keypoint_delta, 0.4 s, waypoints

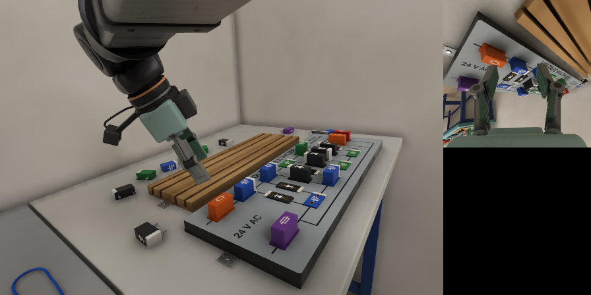R -52 154 406, 37 89 25, -11 -23 97, 57. Base. Camera 256, -3 30 95, 100 9 0

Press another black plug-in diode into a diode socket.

R397539412574445568502461543
